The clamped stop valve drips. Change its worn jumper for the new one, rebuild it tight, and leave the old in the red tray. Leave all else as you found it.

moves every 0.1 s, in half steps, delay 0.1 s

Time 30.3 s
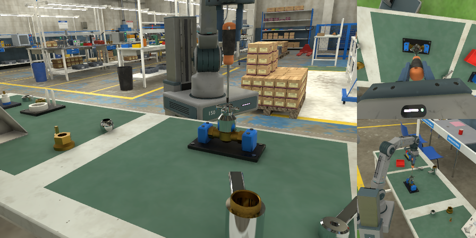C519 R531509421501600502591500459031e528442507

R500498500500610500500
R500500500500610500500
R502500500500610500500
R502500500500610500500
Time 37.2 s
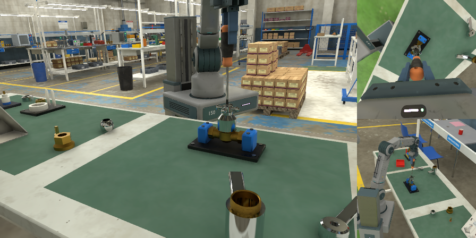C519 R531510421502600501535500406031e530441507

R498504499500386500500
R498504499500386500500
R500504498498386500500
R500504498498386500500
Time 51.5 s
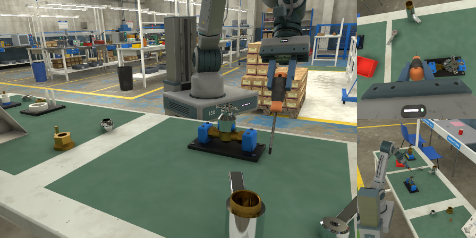C519 R561541403472577442412503547031e539446498

R544572477477490518500
R526570490488496509500
R512562506495498503500
R510558518
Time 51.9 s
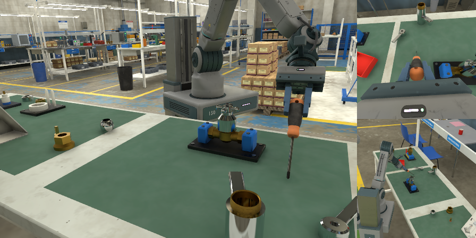C519 R568555400469567433410500543031e549453489

R513558528
R514566532504502499504
R513568528
R509566522e519532467
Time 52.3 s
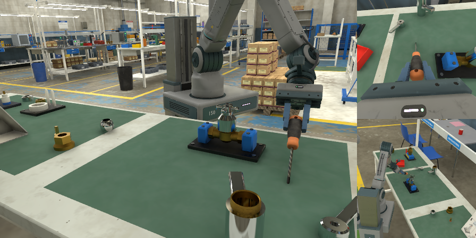C519 R571567406468566432410500543032e554458484

R506560515502500500500
R502548510
R501538506
R503530505
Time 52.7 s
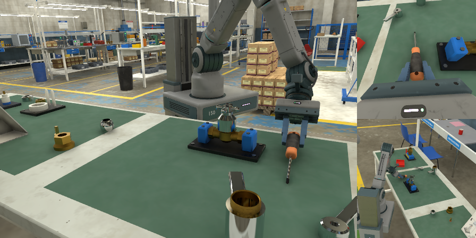C519 R572577408468566432409500542032e558463479

R500518502
R500508502
hold
hold
R500502500502500500521
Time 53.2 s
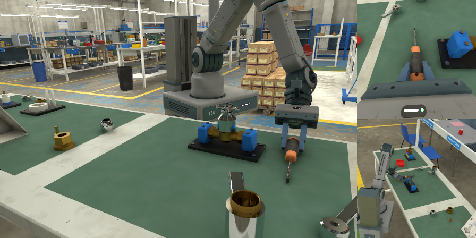C519 R572580409468566432409500542031e559465478

hold
hold
hold
hold
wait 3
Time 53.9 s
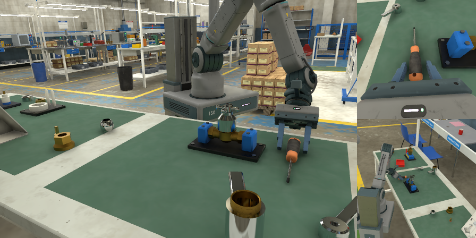C519 R572580409468566432409500542052e559465478

R504486509502500500500
R511466528501502498500
R503440538504506491500
R481424535510512483500
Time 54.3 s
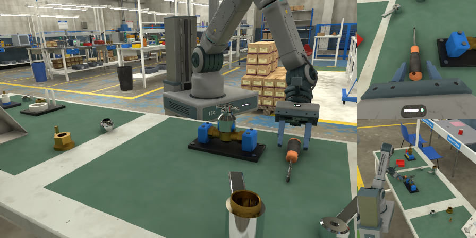C519 R573575412469568433410501543052e556459483

R455418521517518476500
R439422512521522468500
R432432508525526466500
R431440506525528467500
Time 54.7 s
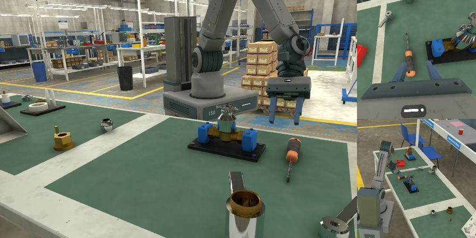C519 R566561416473578444416509553052e545449494

R431448504526530469500
R431454506528530471500
R430458508529532473500
R430462510529532475500
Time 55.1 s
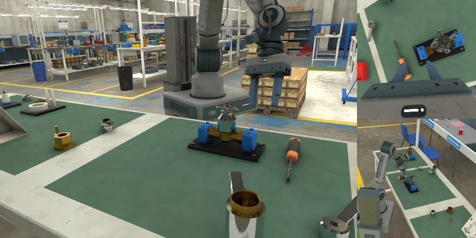C519 R551550418483592464432515572052e531444502

R432470509531532476500
R432482509532532478500
R440506508528530481500
R452532507524524486500
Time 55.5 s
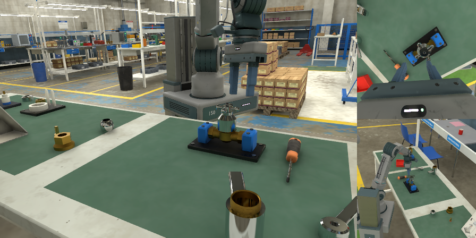C519 R535543420495599490455506589052e521445500

R470548505517516492500
R486550503
R496536501
R500518502
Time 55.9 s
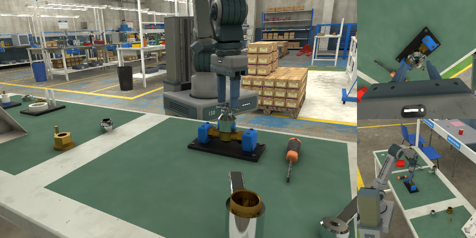C519 R530551420500600500464500593052e518448495

hold
hold
hold
R498502500500508500460
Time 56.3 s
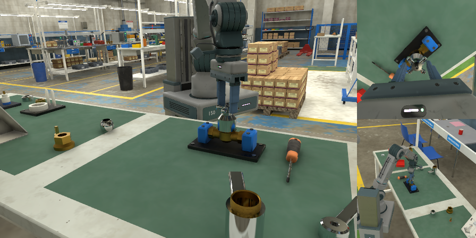C519 R530554421500600500464500593052e517448494

R498506500500514500460
R498504500500510500460
R498502499500504500490
R498502499500502500490
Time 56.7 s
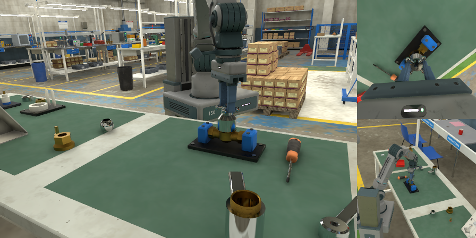C519 R530554421500600500470500595032e518448493

R498502500500500500490
R498496500
R498488499500500500500
R497462497500504500500
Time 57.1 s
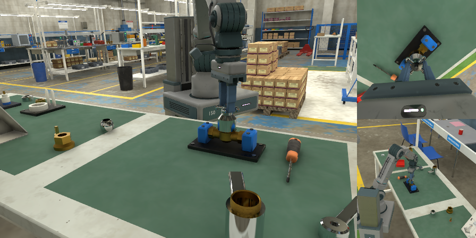C519 R530554421500600500470500596032e518448494

R496442491498512500500
R491448471499542502500e502498501
R489474453500574500500
R486510440502594500500
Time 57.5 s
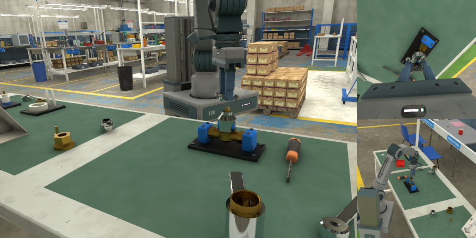C519 R528544416500600500499500600032e518448494

R486536438500598500500
R486554438500598500500
R486562438500598500500
R484572440500598500500
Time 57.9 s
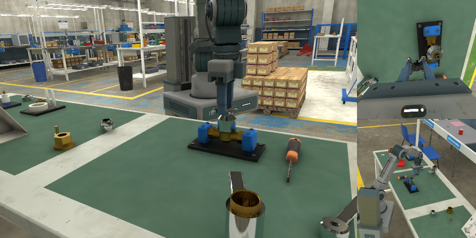C519 R525554403500600501564499577032e521456481

R487580443498594500500
R488584449498582500500
R491584459500566500500
R492574473500542500500
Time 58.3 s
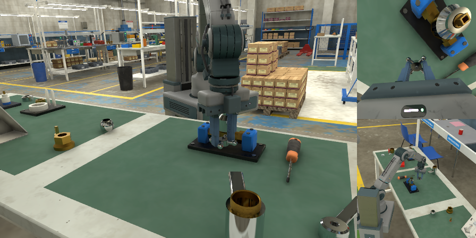C519 R523571392500600500596500529032e524468467

R497560488498522500500
R499544496498508500500
R500530500
R500516500
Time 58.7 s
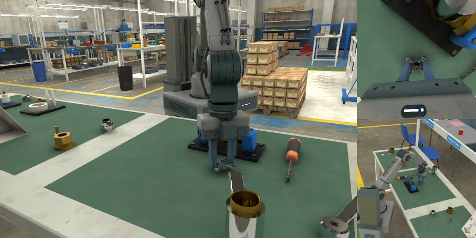C519 R523581390500600500598500519032e525473464

hold
hold
hold
R500500500500500500534
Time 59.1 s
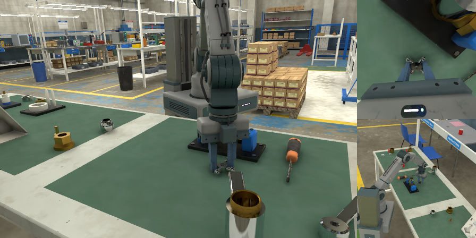C519 R523582390500600500598500519032e525474463

hold
hold
hold
R500494500
R500466502500504500500
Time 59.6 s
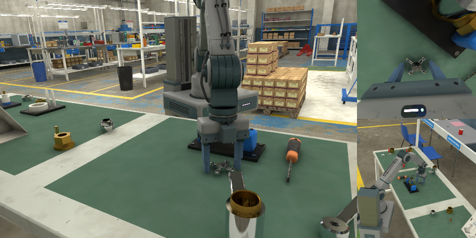C519 R523582390500600500598500519066e525474463

R501432504500512500500
R503406512500540500500
R505400521500570500500
R507410529500594500500
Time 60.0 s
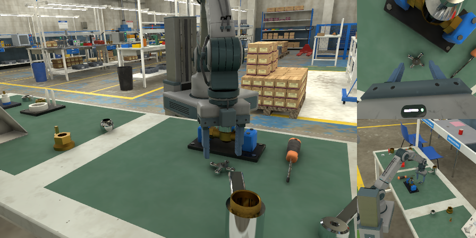C519 R523568392500600500600500500066e528465470

R507424531502604500500
R507440531502608500500
R507450531502610500500
R508460533500610500500e525474535
